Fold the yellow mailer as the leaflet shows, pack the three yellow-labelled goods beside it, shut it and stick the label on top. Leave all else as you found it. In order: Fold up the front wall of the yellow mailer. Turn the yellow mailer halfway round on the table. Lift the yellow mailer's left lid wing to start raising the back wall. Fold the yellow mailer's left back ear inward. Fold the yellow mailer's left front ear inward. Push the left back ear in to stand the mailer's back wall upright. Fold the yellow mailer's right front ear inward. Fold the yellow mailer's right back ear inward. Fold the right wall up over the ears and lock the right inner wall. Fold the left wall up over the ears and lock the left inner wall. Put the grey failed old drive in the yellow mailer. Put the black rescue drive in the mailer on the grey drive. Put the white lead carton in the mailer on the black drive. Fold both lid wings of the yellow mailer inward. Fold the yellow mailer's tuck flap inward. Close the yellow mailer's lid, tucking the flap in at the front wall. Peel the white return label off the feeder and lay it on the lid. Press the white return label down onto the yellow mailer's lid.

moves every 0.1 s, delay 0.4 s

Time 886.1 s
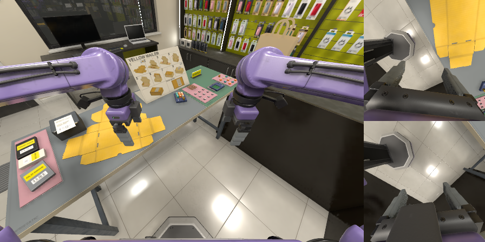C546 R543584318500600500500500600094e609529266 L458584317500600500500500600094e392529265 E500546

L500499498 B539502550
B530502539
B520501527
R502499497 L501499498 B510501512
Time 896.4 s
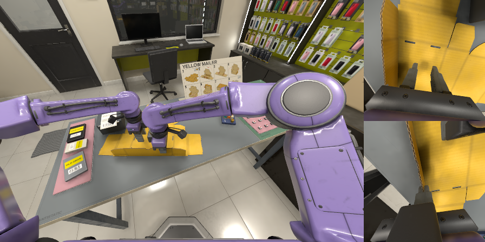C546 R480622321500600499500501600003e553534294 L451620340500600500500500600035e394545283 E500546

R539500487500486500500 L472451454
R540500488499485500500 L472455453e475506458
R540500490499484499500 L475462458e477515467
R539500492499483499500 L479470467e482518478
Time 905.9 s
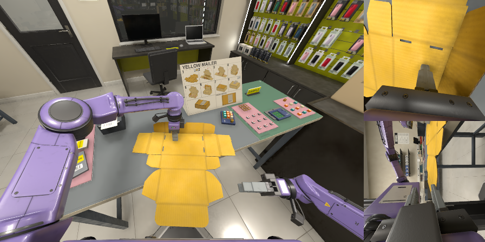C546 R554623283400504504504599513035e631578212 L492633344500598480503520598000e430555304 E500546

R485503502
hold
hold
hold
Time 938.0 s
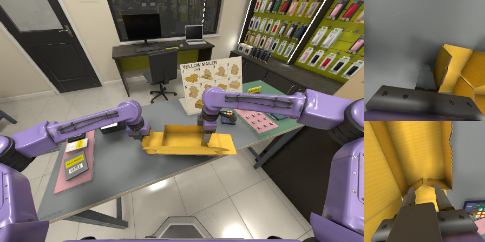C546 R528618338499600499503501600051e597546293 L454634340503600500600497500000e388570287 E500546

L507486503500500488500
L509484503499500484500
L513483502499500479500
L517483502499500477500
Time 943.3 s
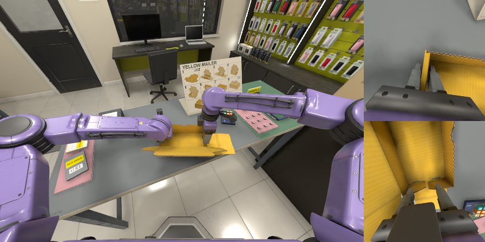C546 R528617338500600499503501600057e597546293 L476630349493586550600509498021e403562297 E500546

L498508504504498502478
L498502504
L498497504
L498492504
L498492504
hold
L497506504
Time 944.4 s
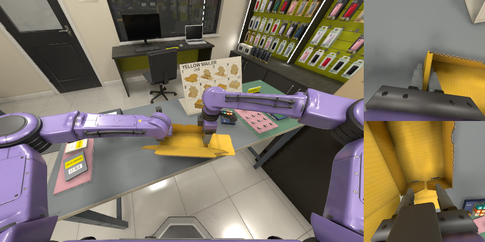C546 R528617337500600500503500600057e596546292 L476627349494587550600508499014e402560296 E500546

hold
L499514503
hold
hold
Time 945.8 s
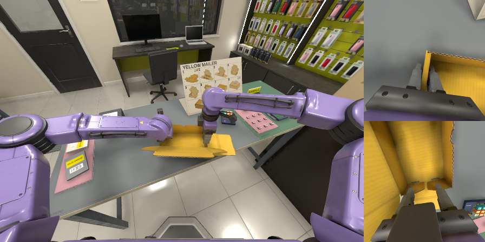C546 R529617338500600500503500600057e597546293 L477630350494587550600509497018e403562298 E500546

L497512505
L496512504504497504506
hold
L497512505505498503506
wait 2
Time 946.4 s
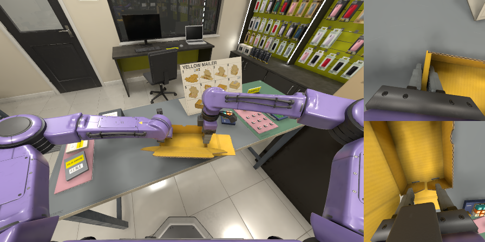C546 R528617338500600500503500600057e597546293 L476630349494587550600508498017e403562297 E500546

L498512504504499503506
hold
hold
hold
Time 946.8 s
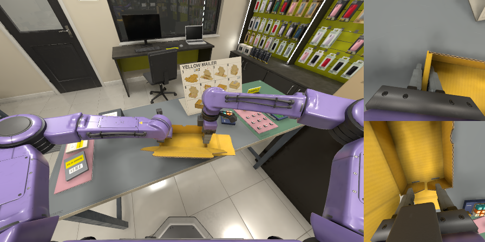C546 R528617338500600500503500600057e597546293 L476630349493586550600509499017e403562297 E500546

R502499502 L500511505504499503510
R506494502499500500461 L501509506504499503504
R517493503e513502492
R527499504500500500500
R524515504 L501509506
R512528504
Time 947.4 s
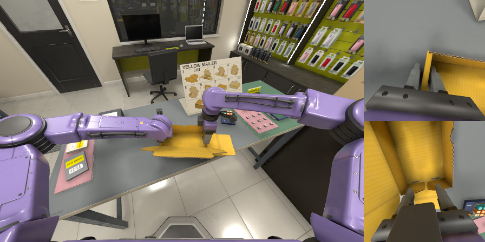C546 R529617338500600499503501600057e597546293 L476630349492586550600509499026e403562297 E500546

R492527503500500500500
R479517504
R473507504e481501513
R474504503500500500518e481501512
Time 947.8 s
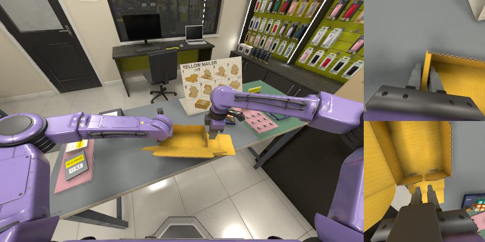C546 R536618338500600500503500600018e602547290 L476629350492586551599510498020e404561297 E500546

R478502503e484501510
R481501503500500500530
R485501503
R488502503500500500529
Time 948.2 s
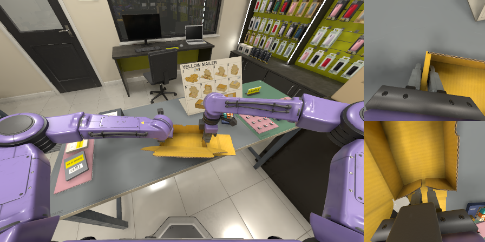C546 R530623338500600500503500600023e598549294 L477630350492586551599511498020e404561297 E500546

R492502502
R496502502
hold
R499499503
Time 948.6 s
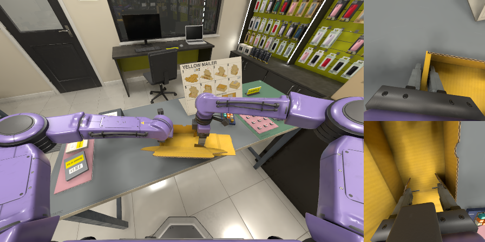C546 R523623339501600500503500600080e592549297 L477630350492586551599511498020e404561297 E500546

R499490502
R501479502
R509469502
R520466502500499501490e517490486
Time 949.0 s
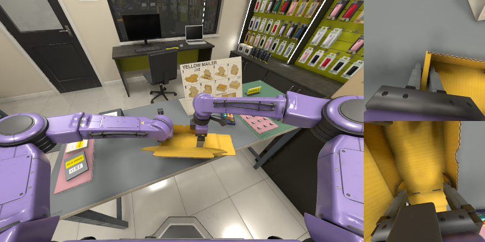C546 R521623339501600500503500600094e591548297 L476630350492586551599511498020e404561297 E500546

R534473501499490500460e528499483
R545484501499479500460
R550493500499466500460
R552497500499457500460
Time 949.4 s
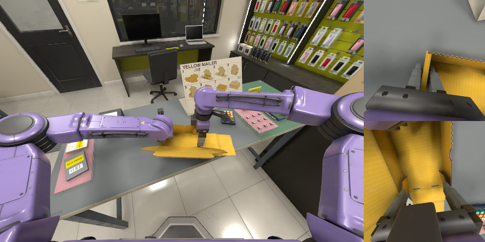C546 R522617338501600500503500600094e591545296 L477630350492586551599511498020e404561297 E500546

R552501500499451500484e537525480
R552504501500449500500e535527479
R551509501500449499500e532528478
R550513500500449499500e528526477
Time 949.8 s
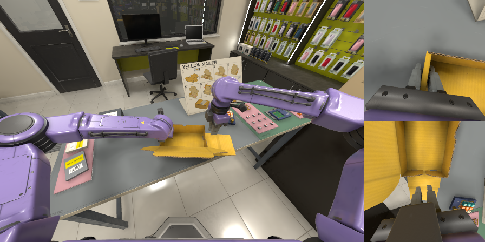C546 R538608338500600500475500597003e603546289 L477629350491586551599511498020e404561297 E500546

R544522500499449499500e523528480
R537532500499451500500
R524542501499462500500
R514547502500475500500
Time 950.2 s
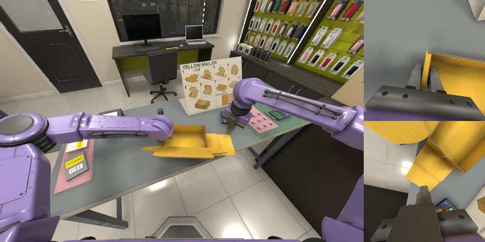C546 R557610337500600500422500563000e616556281 L476630350492586551599511498020e404561297 E500546

R505543502500488500500
R502533502
R501519502
R500509502
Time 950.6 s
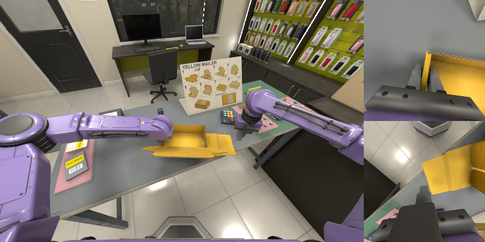C546 R569621337500600500401500512000e623565274 L476630350492586551599511498020e404561297 E500546

hold
hold
hold
hold
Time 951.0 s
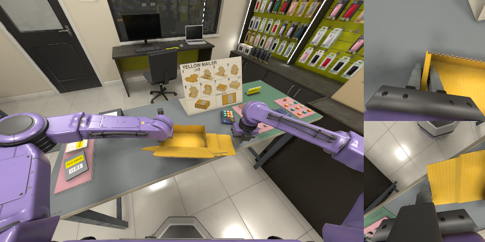C546 R570632337500600500400500505000e624570274 L477630350492586551599511498020e404561297 E500546

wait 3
R500501503
hold
hold
R501502502
hold
R500504502
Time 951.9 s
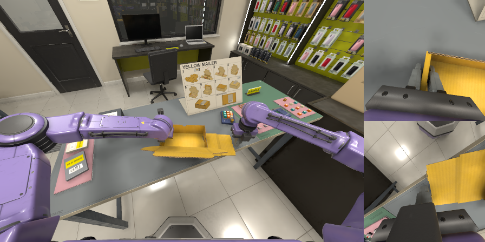C546 R569632337500600500400500505000e624570274 L477630350491586551599511498020e404561297 E500546

R499508501
R495509501
R490506502
R488504502
R491503502
R494501502
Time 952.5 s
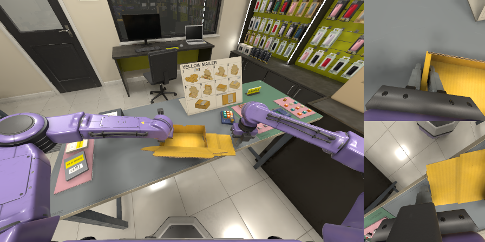C546 R569633337500600500400500505000e624570274 L477630350491586551599511498020e404561298 E500546

R494497502
R493492502
R492486502
R495490502
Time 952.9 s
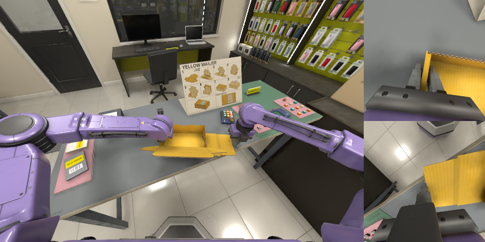C546 R567633337501600500400501505000e623570276 L476630350492586551599511498020e404561298 E500546

R502499502e503504496
R507509502
R505514502
R499513502
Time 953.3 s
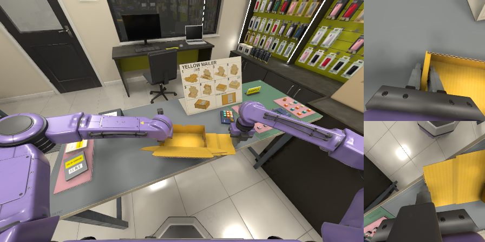C546 R567631337501600500400501505000e622568276 L476630350492586551599511498021e403561297 E500546

R493508502
R491500502
R491492502 L500509505
R488485502
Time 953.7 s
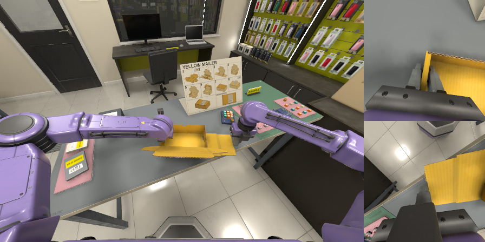C546 R568632337500600500400500505000e624570275 L477630350491586551599511498020e404561297 E500546

R485481502500500504500 L499509505
R481481503500500508500
R478482503500500513500
R473485503500500517500
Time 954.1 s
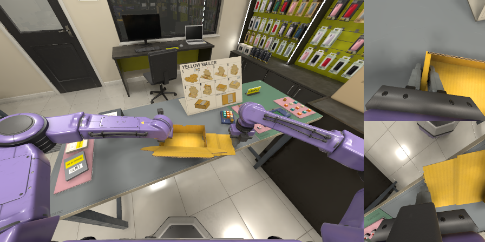C546 R567633337501600500400501506000e623570276 L476630350491586551599511498021e403561297 E500546

R468490503500501520500
R466499503500501521500
R471503504501501521500
R479505503501500517500 L499509504
